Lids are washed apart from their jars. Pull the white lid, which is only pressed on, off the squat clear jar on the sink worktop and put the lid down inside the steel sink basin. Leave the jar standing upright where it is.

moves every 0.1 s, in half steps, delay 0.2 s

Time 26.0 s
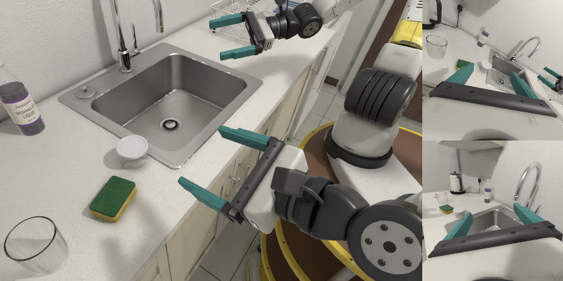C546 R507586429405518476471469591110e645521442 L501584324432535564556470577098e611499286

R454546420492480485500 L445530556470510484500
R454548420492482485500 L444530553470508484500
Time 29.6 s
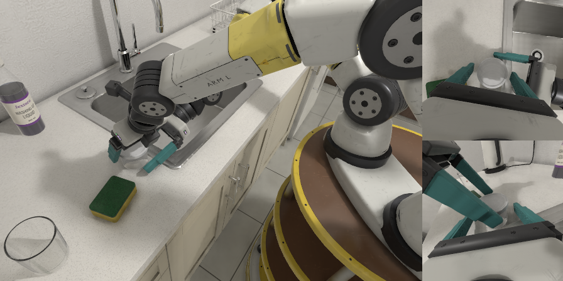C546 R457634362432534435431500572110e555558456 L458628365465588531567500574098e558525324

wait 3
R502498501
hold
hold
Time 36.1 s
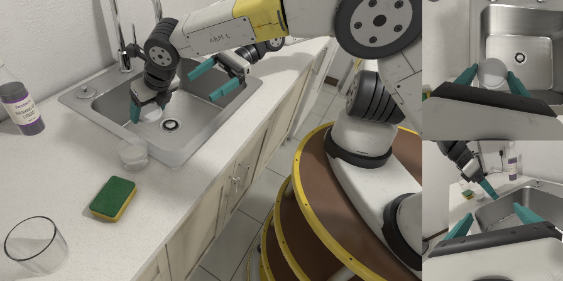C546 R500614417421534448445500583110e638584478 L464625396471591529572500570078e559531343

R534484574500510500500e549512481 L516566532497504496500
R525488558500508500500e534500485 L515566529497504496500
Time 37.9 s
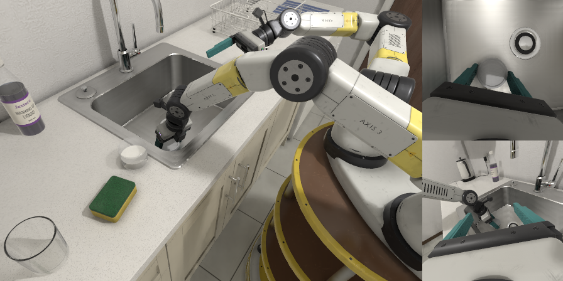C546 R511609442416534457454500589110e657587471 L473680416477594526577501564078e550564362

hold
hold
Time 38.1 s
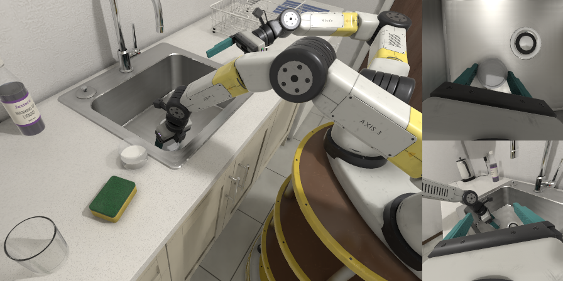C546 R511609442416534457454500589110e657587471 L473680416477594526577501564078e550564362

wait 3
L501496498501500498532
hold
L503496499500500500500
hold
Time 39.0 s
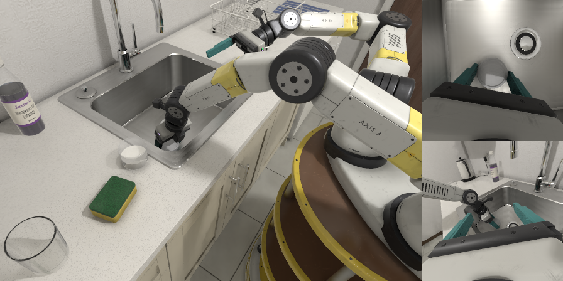C546 R511609442416534457454500589110e657587471 L472680416478594526577500564087e550564362

L501482498
L503462499
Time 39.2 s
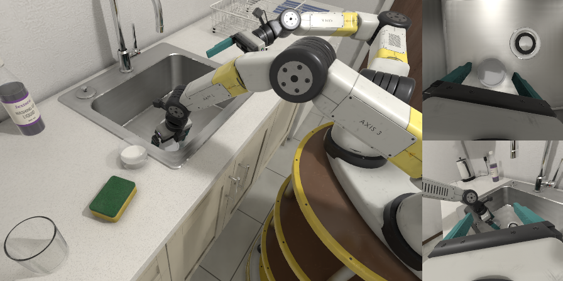C546 R511609442416534457454500589110e657587471 L473680416478594526577500564110e550564362

L504444497
L504432495
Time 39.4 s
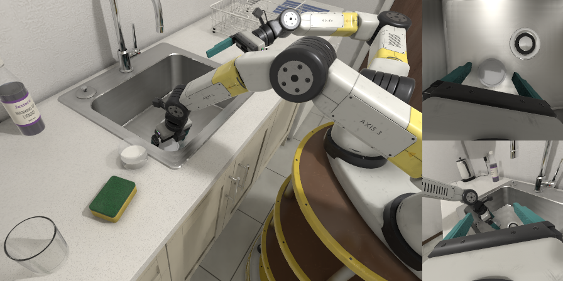C546 R511609442416534457454500589110e657587471 L472678416478594526577500564110e550563362

L504416495
L507404494
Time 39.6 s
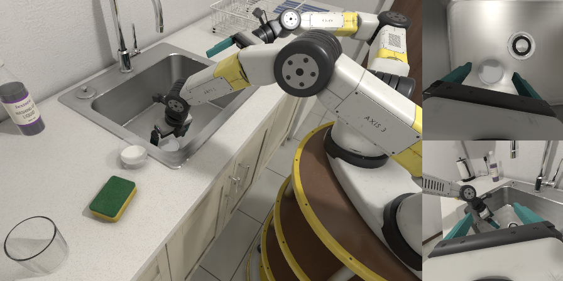C546 R511609442416534457454500589110e657587471 L473673416478594526577500564110e551559361

L509400491
L510400489
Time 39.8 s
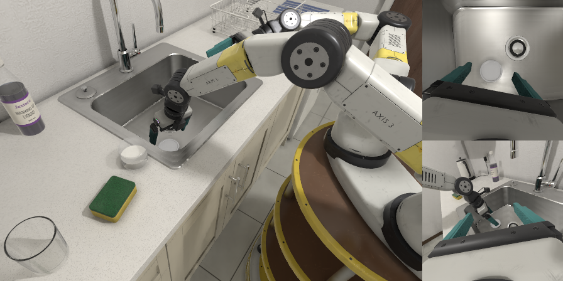C546 R511609442416534457454500589110e657587471 L473664416478594526577500564110e554554360

L513400486
L513402486e524450478
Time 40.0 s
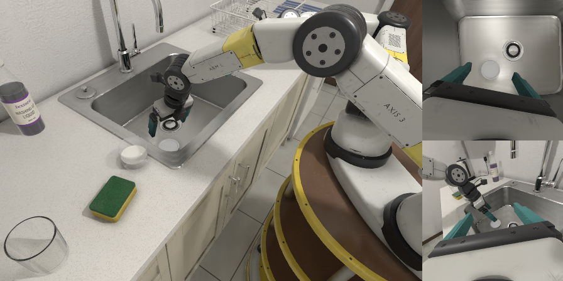C546 R511609442416534457454500589110e657587471 L473653415478594527577500564110e557547359

L513414486
L514428484
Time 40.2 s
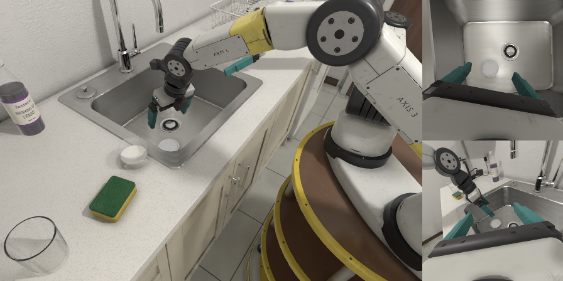C546 R511609442416534457454500589110e657587471 L475642414478594526577500564110e560540357

L512446488
L509462491
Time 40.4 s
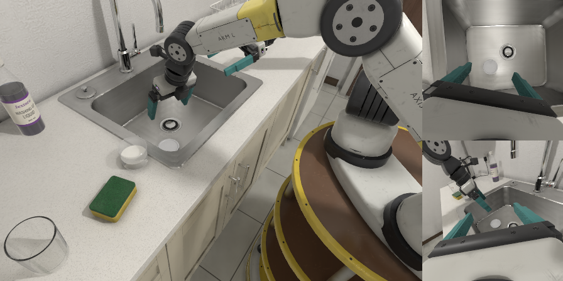C546 R511609442416534457454500589110e657587471 L476632412478594527577500564110e562535354

L504480495
hold
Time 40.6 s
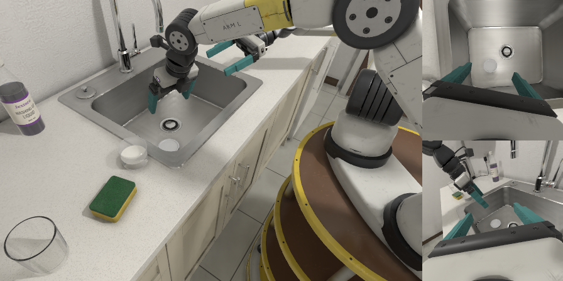C546 R511609442416534457454500589110e657587471 L477626411478594526577500564110e565531353

hold
L504498497
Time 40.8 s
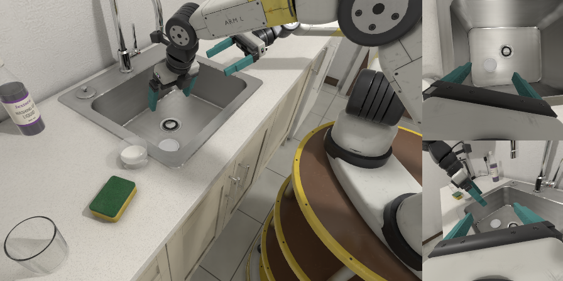C546 R511609442416534457454500589110e656587471 L477624410478594526577500564110e565530352

hold
hold
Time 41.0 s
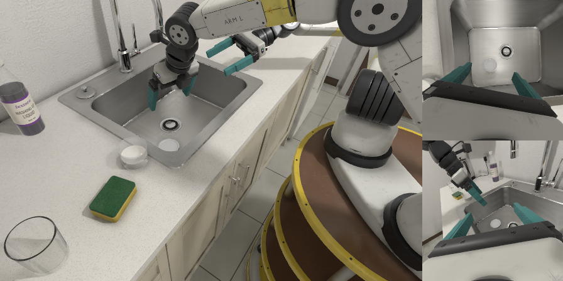C546 R511609442416534457454500589110e657587471 L477624411478594526577500564110e565531352

hold
hold
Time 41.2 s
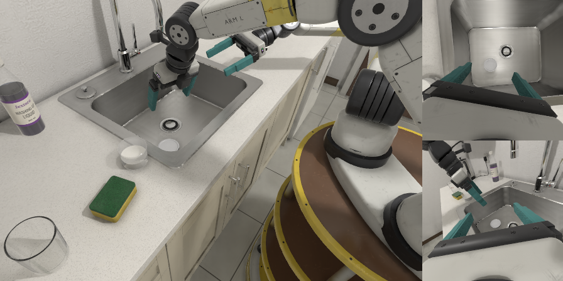C546 R511609442416534457454500589110e657587471 L477624410478594526577500564110e565530352

hold
hold
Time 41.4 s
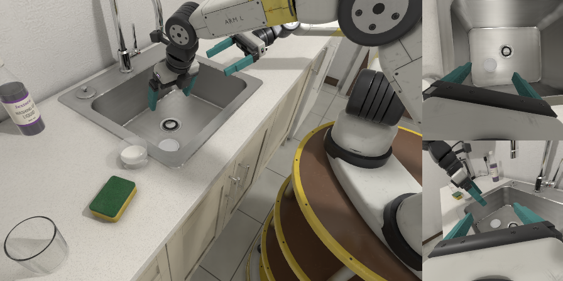C546 R511609442416534457454500589110e657587471 L477624410478594526577500564110e565530352

hold
hold
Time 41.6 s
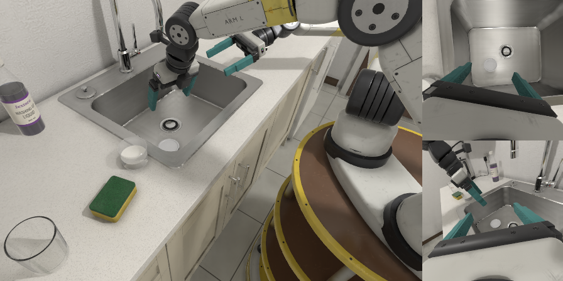C546 R511609442416534457454500589110e657587471 L477624410478594526577500564110e565530352

hold
hold
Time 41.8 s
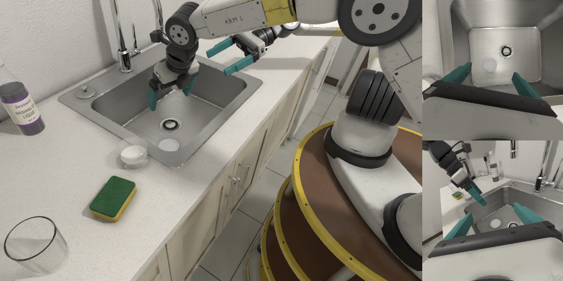C546 R511609442416534457454500589110e657587471 L477624410478594526577500564110e565530352

done
